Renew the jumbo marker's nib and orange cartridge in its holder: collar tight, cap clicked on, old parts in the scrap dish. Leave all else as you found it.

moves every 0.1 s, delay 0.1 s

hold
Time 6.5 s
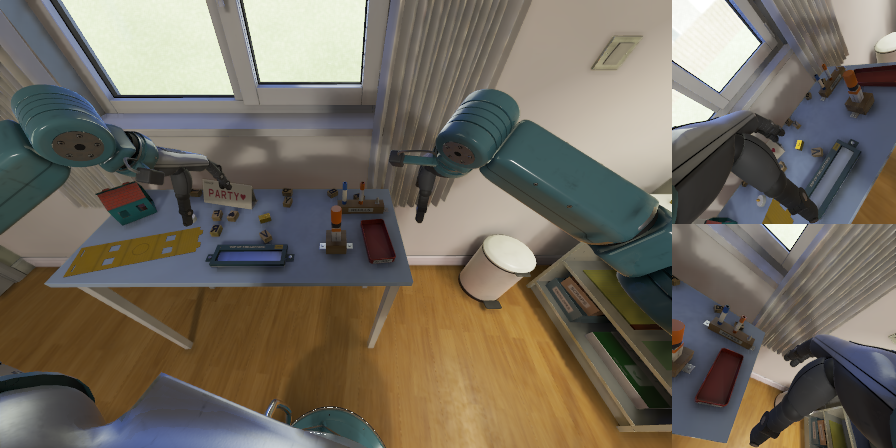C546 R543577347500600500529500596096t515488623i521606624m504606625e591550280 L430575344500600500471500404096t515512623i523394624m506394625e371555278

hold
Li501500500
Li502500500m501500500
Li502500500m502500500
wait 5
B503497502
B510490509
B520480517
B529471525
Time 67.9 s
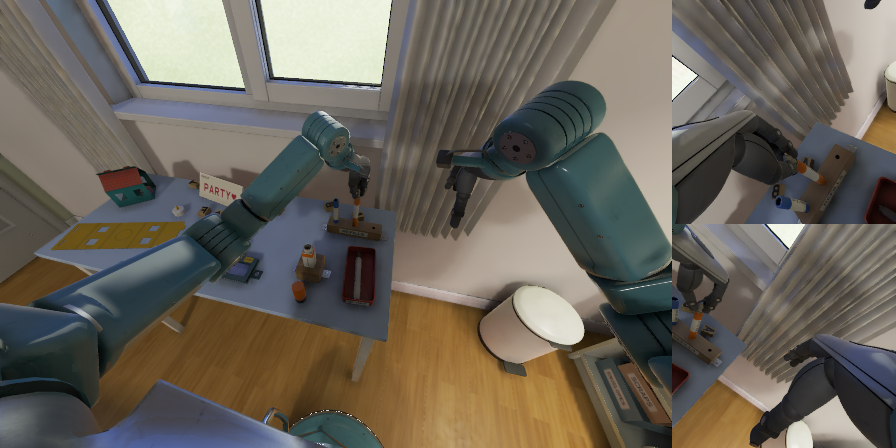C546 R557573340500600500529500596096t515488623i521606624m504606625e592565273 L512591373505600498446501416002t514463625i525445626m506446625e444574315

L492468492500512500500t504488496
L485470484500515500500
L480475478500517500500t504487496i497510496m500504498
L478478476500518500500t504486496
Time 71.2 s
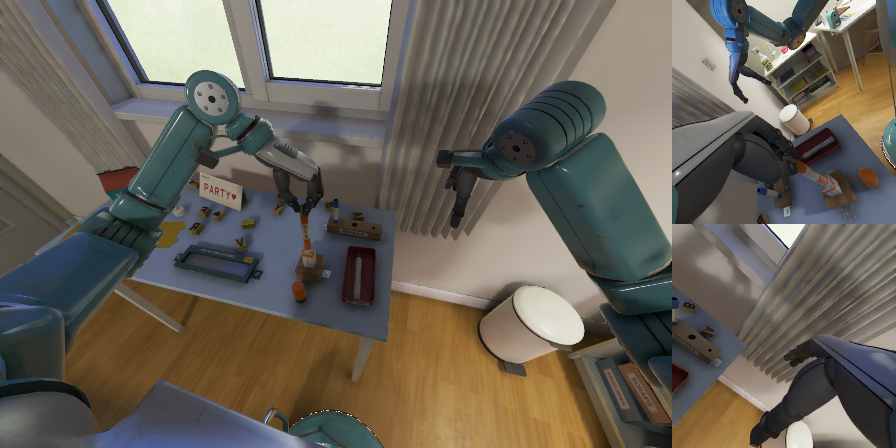C546 R557573340500600500529500596096t515488623i521606624m504606625e592565273 L480574338501600495400501500001t514462624i526447626m506446625e409569311

L499518500
L499524501
L499529501
L499531501
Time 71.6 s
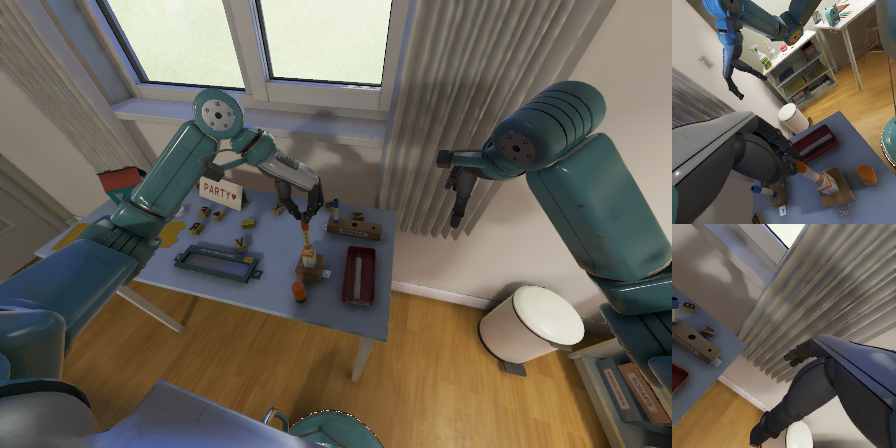C546 R557573340500600500529500596096t515488623i521606624m504606625e592565273 L480581338501600495400501500001t514462624i526447626m506446625e407572309

L499529500
L499526500
L499520500
L500515500
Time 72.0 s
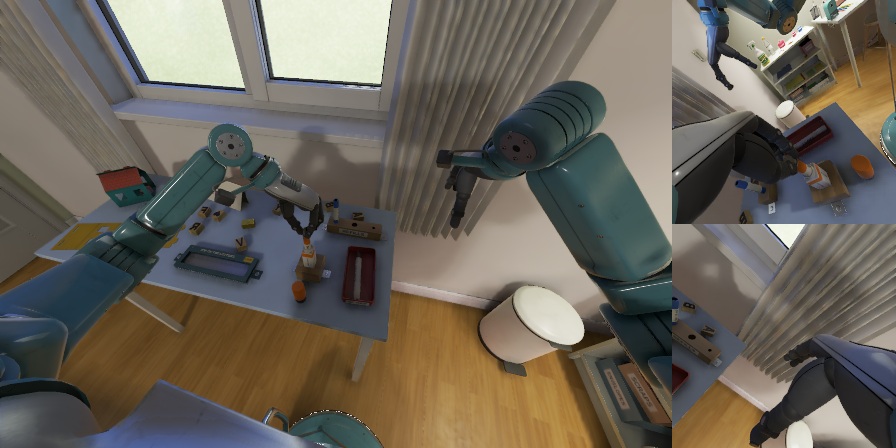C546 R557573340500600500529500596096t515488623i521606624m504606625e592565273 L480593338501600495400501500001t514462624i526447626m506446625e405577304

L500510500501500500500
L500508499
L499507499t505486496i496510496
hold
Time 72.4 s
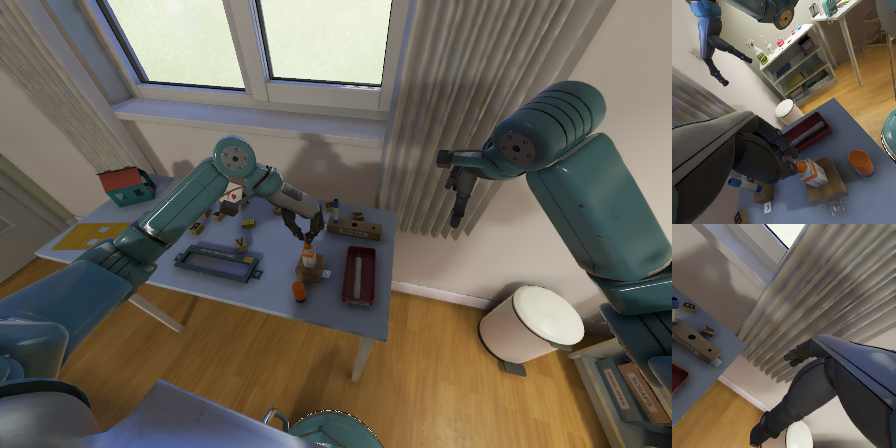C546 R557573340500600500529500596096t515488623i521606624m504606625e592565274 L480597338502600496400502500001t514463624i525447626m506447624e404579303

L499507500
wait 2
Lt503493498i498505498m500501500
Lt500500499i500501500m500501500
Lt500501500i500499500m500499500
Lt500501500i500498500m500498500
